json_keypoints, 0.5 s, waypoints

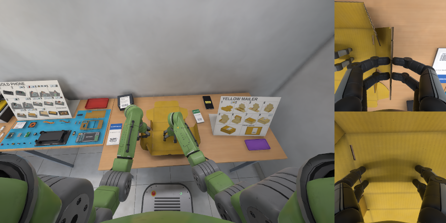R 466 -45 16, 1 0 -100, -5 100 0, 109, tips 19 -62 146, 18 63 146, -18 62 146, -18 -62 146. L 447 166 97, 0 0 -100, -4 100 0, 1, tips 18 10 129, 18 -7 129, -18 -7 128, -18 10 129. Base. Head 0 55. Camera 101 2 860, 57 0 -82, 0 -100 0
{"right": {"points": [464.6, -45.2, 136.1, 469.2, -109.3, 15.9, 462.3, 19.8, 16.3], "thumb": [18.5, -62.1, 146.3], "index": [18.4, 63.1, 146.3], "middle": [-18.4, 62.1, 146.3], "ring": [-18.4, -62.1, 146.1]}, "left": {"points": [447.3, 166.9, 216.6, 446.6, 177.2, 96.5, 447.5, 155.8, 96.6], "thumb": [18.5, 10.0, 128.9], "index": [18.4, -7.4, 128.8], "middle": [-18.4, -7.3, 128.3], "ring": [-18.4, 10.2, 128.5]}, "base": [0.0, 0.0, 0.000], "head": [-0.001, 0.960]}

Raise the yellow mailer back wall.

{"right": {"points": [460.2, -48.2, 120.4, 463.2, -111.2, 0.6, 457.0, 14.3, 0.3], "thumb": [17.7, -62.1, 147.4], "index": [18.4, 58.7, 148.3], "middle": [-18.4, 61.5, 146.4], "ring": [-18.4, -62.2, 147.0]}, "left": {"points": [447.9, 166.9, 215.9, 446.8, 188.9, 95.9, 448.7, 144.9, 95.9], "thumb": [18.5, 20.7, 130.2], "index": [18.4, -20.4, 130.3], "middle": [-18.4, -20.1, 129.8], "ring": [-18.4, 21.0, 130.0]}, "base": [0.2, 0.3, 0.000]}
